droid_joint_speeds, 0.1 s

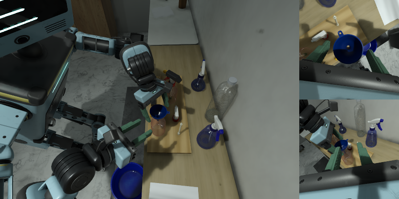R joints 79 69 -27 129 -97 47 8, 521 -221 285, 65 66 -37, 71 -71 0, 40. L joints 111 -2 -60 79 -119 97 25, 566 -100 188, 25 -27 -93, -71 -70 1, 92. Torso joints 320. Base. Camera 571 -426 720, -6 58 -81, 100 3 -5

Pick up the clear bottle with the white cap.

[-0.01, 0.01, 0.01, 0.01, 0.01, -0.01, 0.00, 0.63, 0.22, -0.07, 0.11, -0.10, 0.13, 0.15, 0.00, 0.16, 0.000, 0.000, 0.000, 0.00]
